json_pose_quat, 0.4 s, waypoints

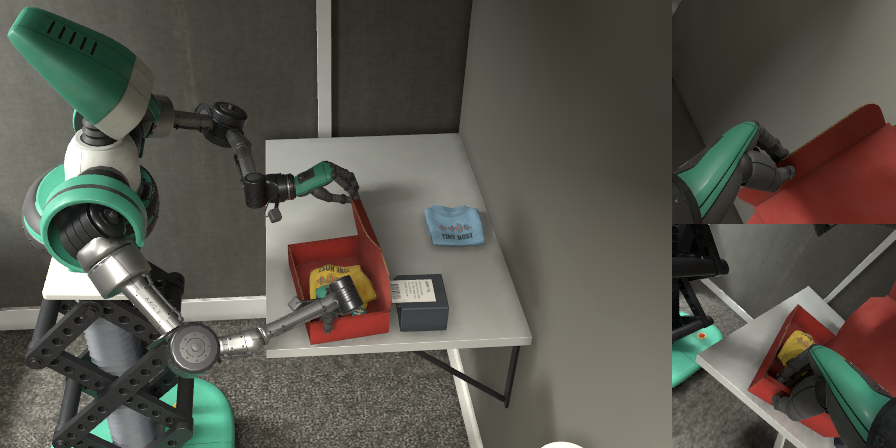R 483 -143 55, -3 6 -100, -13 99 7, 13, tips 15 31 125, 21 57 126, 4 60 126, -13 61 122, -28 62 110. L 561 33 279, 81 6 -59, -59 -5 -81, 0, tips 15 -37 125, 20 -51 126, 5 -52 124, -13 -51 122, -28 -54 109. Base. Camera 376 -1496 1381, 8 79 -61, 100 -10 0
{"right": {"position": [0.483, -0.143, 0.055], "rotation": [0.011, 0.063, -0.997, -0.032], "gripper": 0.013, "thumb": [0.015, 0.031, 0.125], "index": [0.021, 0.057, 0.126], "middle": [0.004, 0.060, 0.126], "ring": [-0.013, 0.061, 0.122], "little": [-0.028, 0.062, 0.110]}, "left": {"position": [0.561, 0.033, 0.279], "rotation": [0.331, -0.655, 0.605, -0.309], "gripper": 0.000, "thumb": [0.015, -0.037, 0.125], "index": [0.020, -0.051, 0.126], "middle": [0.005, -0.052, 0.124], "ring": [-0.013, -0.051, 0.122], "little": [-0.028, -0.054, 0.109]}, "base": [0.000, 0.000, 0.000]}

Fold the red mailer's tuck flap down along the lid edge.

{"right": {"gripper": 0.007, "thumb": [0.015, 0.030, 0.124], "index": [0.021, 0.052, 0.126], "middle": [0.004, 0.053, 0.125], "ring": [-0.013, 0.053, 0.122], "little": [-0.027, 0.053, 0.110]}, "left": {"position": [0.562, 0.034, 0.277], "rotation": [0.332, -0.657, 0.603, -0.307], "thumb": [0.017, -0.052, 0.120], "index": [0.020, -0.042, 0.122], "middle": [0.004, -0.051, 0.123], "ring": [-0.011, -0.043, 0.118], "little": [-0.027, -0.052, 0.109]}}
